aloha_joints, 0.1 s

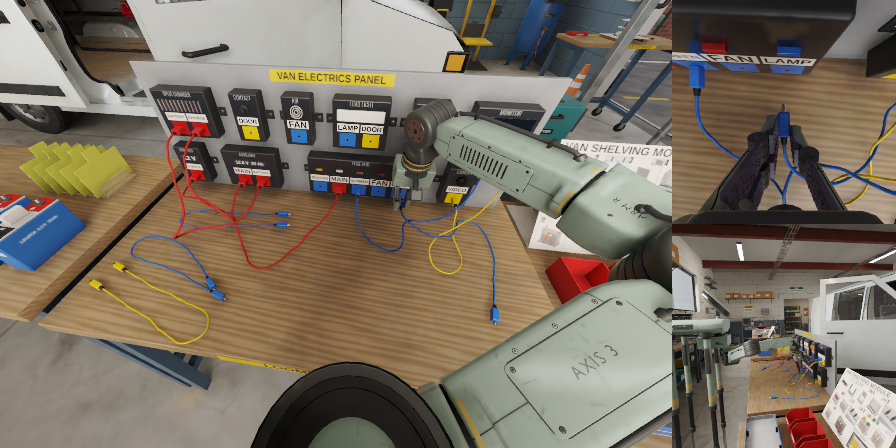R joints 66 109 -86 105 100 -77 38, 757 -90 99, 25 1 -97, 4 -100 0, 13. Torso joints 600. Base. Head 8 46. Camera 236 12 531, 69 10 -72, 15 -99 0
[1.153, 1.894, -1.508, 1.838, 1.744, -1.341, 0.670, 0.11, 0.600, 0.000, 0.000, 0.000, 0.146, 0.802]

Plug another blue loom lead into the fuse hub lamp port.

[1.113, 1.873, -1.552, 1.804, 1.700, -1.318, 0.710, 0.00, 0.600, 0.000, 0.000, 0.000, 0.146, 0.802]
